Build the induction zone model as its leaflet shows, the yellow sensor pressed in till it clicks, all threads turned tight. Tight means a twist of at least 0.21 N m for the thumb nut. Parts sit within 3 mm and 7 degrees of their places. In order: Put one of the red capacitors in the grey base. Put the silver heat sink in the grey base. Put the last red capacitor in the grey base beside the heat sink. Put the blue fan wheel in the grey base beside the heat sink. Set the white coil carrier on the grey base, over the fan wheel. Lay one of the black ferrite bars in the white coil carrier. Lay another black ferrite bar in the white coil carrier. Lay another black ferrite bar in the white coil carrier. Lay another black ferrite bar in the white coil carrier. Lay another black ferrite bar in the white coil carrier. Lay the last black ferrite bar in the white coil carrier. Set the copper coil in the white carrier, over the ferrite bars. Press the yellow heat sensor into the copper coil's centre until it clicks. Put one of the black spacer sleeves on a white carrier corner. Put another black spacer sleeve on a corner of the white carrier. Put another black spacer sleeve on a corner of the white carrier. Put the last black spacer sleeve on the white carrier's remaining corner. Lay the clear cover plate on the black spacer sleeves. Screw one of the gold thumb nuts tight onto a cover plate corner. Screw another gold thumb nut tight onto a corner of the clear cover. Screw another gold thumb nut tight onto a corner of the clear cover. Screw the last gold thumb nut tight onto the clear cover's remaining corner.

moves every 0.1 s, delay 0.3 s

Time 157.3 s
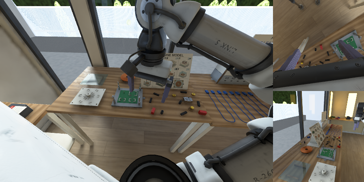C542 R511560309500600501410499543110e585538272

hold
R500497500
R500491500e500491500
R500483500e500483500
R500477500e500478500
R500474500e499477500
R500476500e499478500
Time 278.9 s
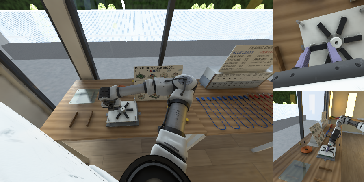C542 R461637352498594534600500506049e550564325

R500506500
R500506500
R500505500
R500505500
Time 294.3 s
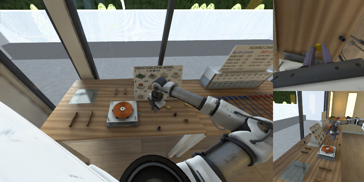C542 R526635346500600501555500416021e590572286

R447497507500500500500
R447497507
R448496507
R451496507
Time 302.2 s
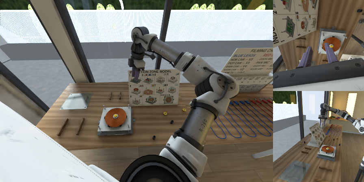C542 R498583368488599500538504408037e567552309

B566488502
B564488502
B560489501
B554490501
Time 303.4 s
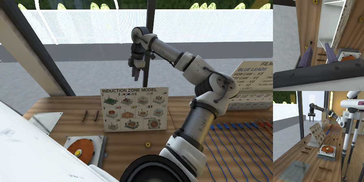C542 R498583368487599499538504408037e567552309

R510513507500502501500
R516522511499503502500
R520527513499505503500
R524533515499506504500
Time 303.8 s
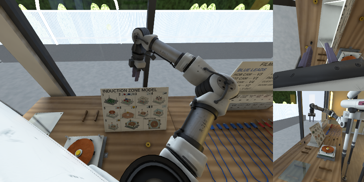C542 R500585369487599499537504407037e568554309

R527537517499506504500
R528538518499506504500
R528538518499506504500
R527538518499506504500
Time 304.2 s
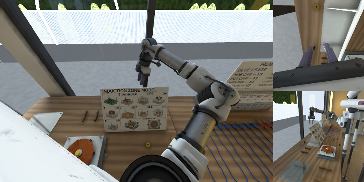C542 R510599376481598499529504404037e573563307

R527538518499506504500
R528538518499507504500
R528538518498507504500
R528537518498506503500
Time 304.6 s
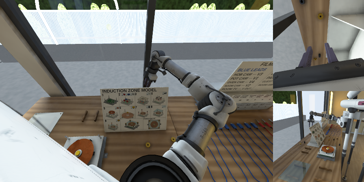C542 R522615384475597499520504402037e577573306

R527537518498506503500e496524504
R526534517499506503500
R523531515499505503500
R517523511499504502500
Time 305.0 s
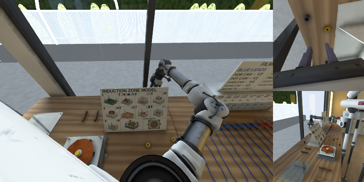C542 R534632392470595498510501401037e576583307

R511516508
R506508504500501501500
hold
hold
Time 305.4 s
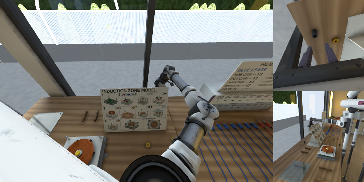C542 R542642397466594498505500400037e574589309

hold
hold
R501506500
R501513501
R501520501
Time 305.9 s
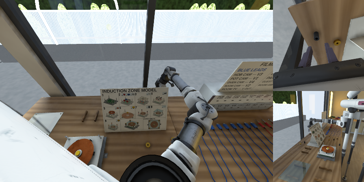C542 R542643397465594498505500400037e573589309

R501523501
R501521500
R500516500500500500464
R499509500
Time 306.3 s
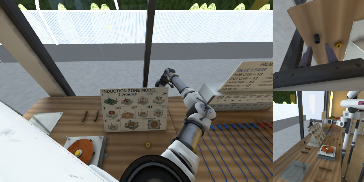C542 R542649397465594498505500400037e573593309

hold
hold
hold
hold
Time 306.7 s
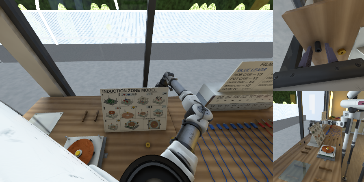C542 R542655397465594498505499400032e572595309

hold
hold
R501491500
R501481500
R499467499
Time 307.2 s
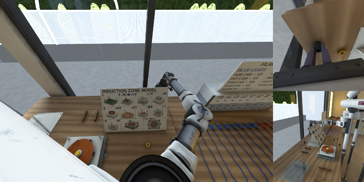C542 R542655397465594498505500400017e572595309

R496457498500499499500
R492451494500498499500
R485449490500497500500
R478452485500495500500
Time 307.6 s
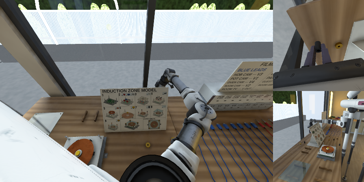C542 R542642397466594498505500400017e574588309

R471456480500494499500
R466462477500493499500
R464466475500492499500
R463468474500491500500e499487500
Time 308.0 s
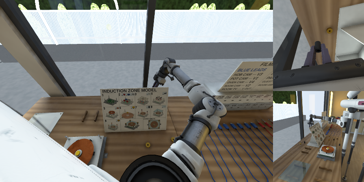C542 R533622391467594497511501401017e576578307

R462467474500491500500e497488502
R461467474499492500500
R462467474499492499500
R462468474500492499500
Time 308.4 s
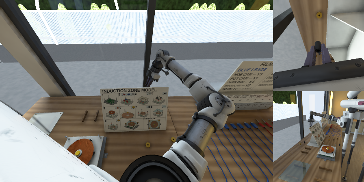C542 R517607380469595494523501403017e576571306

R462468474500491500500
R462468474500491500500
R461470474499492500500
R459474472499491500500
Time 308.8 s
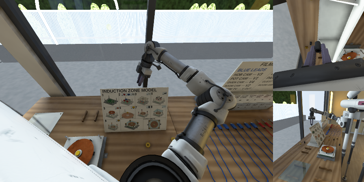C542 R501593368472595490535501406017e572563308

R457478471500491500500e481489513
R456484470500491500500
R455490469499490500500
R454498469499490500500
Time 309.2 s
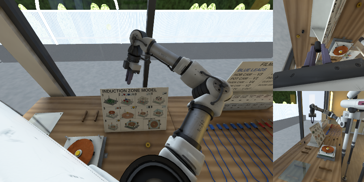C542 R483581356474596487547500412017e565556313

R454505469499490500500
R455512470500490500500
R456518470500491501500e474505517
R458524471499492501500e474510517
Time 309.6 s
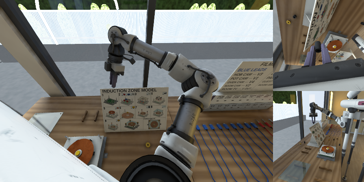C542 R464580343477596482559499419017e555553319

R460527473499491501500
R461529474499491501500
R461530473499492501500
R462531473500492501500
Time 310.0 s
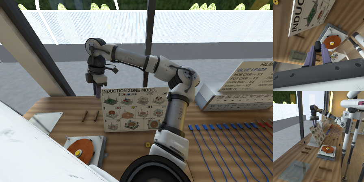C542 R446589331479595478570499428017e543555326

R462531474500492501500e465512513
R462531474499492501500e462514512
R461531474499492501500e461514510
R461530474500492501500e459514508
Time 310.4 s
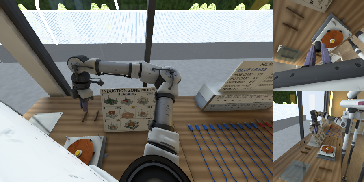C542 R429602319481595475578499438017e529560331

R462530474500492501500e459515506
R464529475499493502500e460515503
R467527478499494502500e463515501
R478522485500496501500e474512500
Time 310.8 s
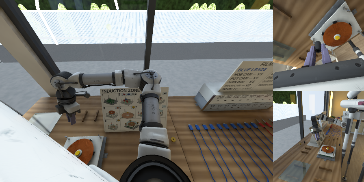C542 R412616307484595472585499448017e511566335

R488517493500498501500
R496510497
hold
hold
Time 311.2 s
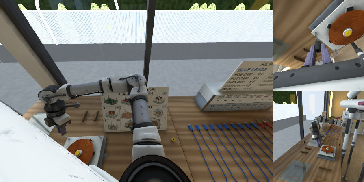C542 R402625301484594470589500453017e500571335

hold
R500501500
R499503500
R499505499
R499505499
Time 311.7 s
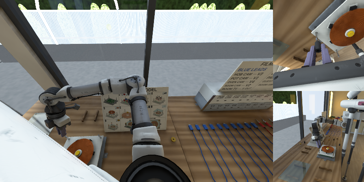C542 R402626300484594470588500453017e499571335

R498505498
R498505499
R499505499
R500505500
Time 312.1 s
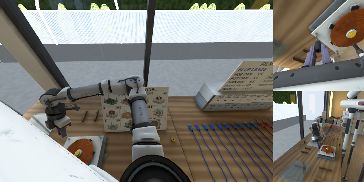C542 R401628300484594470589500453017e499572335

R500505500
R500505500
R500505500
R500505500
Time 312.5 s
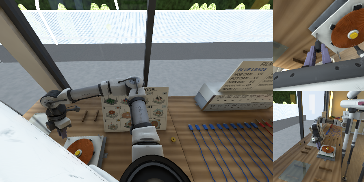C542 R401631300484594470588500453017e498573335

R500506500
R500506500
R500506500
R501505500
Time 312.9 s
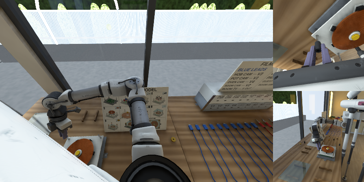C542 R401633300484594470588500453017e498574335

R500500500
hold
hold
hold
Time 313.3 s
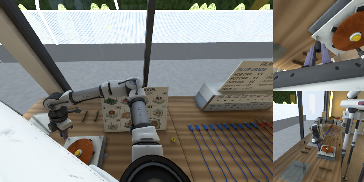C542 R401634300483594470588501453017e498575335

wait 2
R501500500
R501501500
R501501500
R501501501
hold
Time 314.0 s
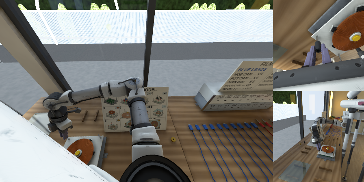C542 R401634300484594470588500453017e499575335

R500501501
R499501501
R499501500
hold
R500502499
R501502499
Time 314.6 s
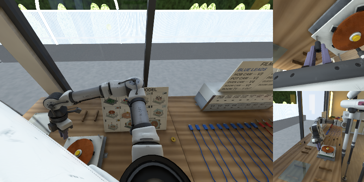C542 R401634300484594470588500453017e498575335

R501504500
R500505501
hold
hold
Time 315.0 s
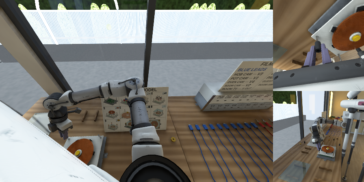C542 R401634299484594470588500453017e499575335

R500506500
R500511500
R500514500
R500513500
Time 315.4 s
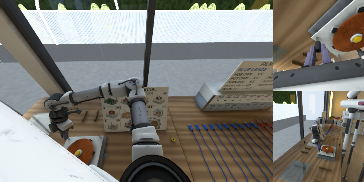C542 R401637300484594470588500453017e498576335

R500509500
R500505500500500500510
hold
R500501500
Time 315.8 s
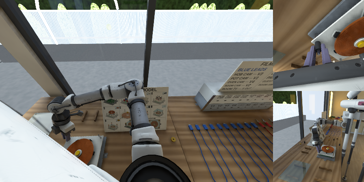C542 R401641300484594470588500453017e498578335

hold
R500499500
R500491500
R500482502500500500509
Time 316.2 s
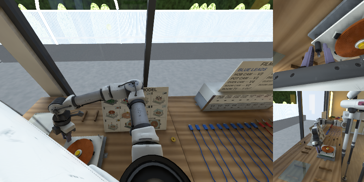C542 R401642300484594470588500453027e498578335

R501475511501499500500
R502472524501497500500
R503479540502495500500
R505489552502494500500
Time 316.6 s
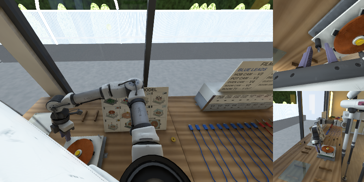C542 R401635301484594470589501454036e499575335

R505493556502493500500
R505494557503493499500
R505494557504493499500
R505495557503493500500
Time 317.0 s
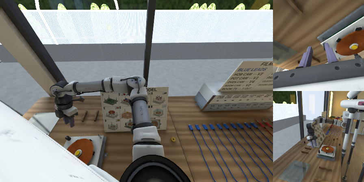C542 R403628322486595471592502462036e501573335

R505495557503493500500
R505494557503493499500
R505494557503493499500
R508495556503493499500
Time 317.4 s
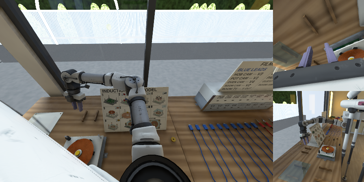C542 R405626346490596474596503472036e497572335

R519498550504492499500
R532501541504491499500
R546505526504492499500
R554509512503493499500
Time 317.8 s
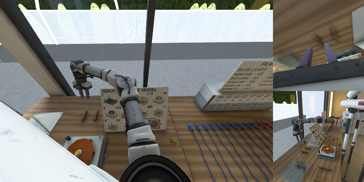C542 R410624369494597476598502483036e488571333

R557510504502493499500
R556510502502493499500
R554510502502493499500e549505499
R549509502501494499500
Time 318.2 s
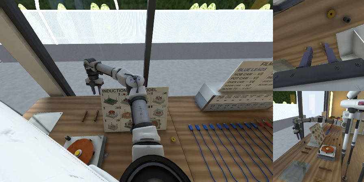C542 R431627376498598480600501494036e505571335

R538507501501495499500
R525505501
R512502500500498500500
R504501500
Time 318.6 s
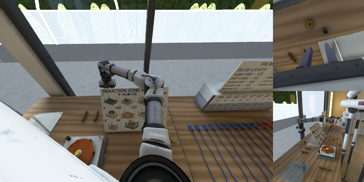C542 R452631377500598483600500503036e524573334

hold
hold
R499501500
R498504499e498495500
R496510497499499500500e495489500
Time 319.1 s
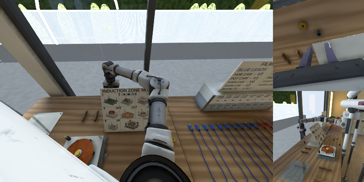C542 R455632377501599483600500505036e527573334

R495516497499498500500e491483500
R497520498e490478499
R502519500500501500500e490476498
R505516503e491478497
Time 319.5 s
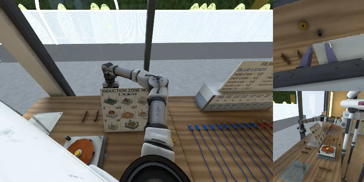C542 R453636377501598482600500507036e525569334

R505511505501502500500e493485498
R504506503e497490498
hold
R500500500
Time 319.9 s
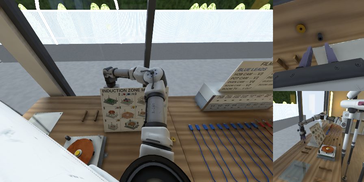C542 R455643378501598482600500505036e521560333

hold
hold
R502506500
R503513501
R503520501
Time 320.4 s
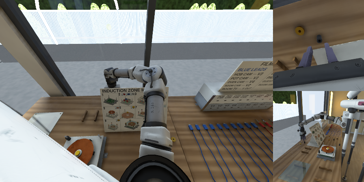C542 R455643378501598482600500505036e521559333

R502522501
R501520500
R500516500501500500464
R500509500
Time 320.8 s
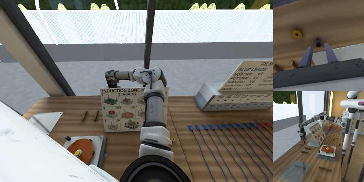C542 R456651378501598482600500505036e521563334

hold
hold
R500500500
hold
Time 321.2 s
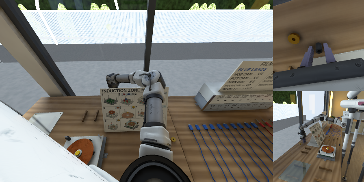C542 R456655378501599483600500505017e520565334

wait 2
R500492500
R500483500
R501470500
R500460500499500500500
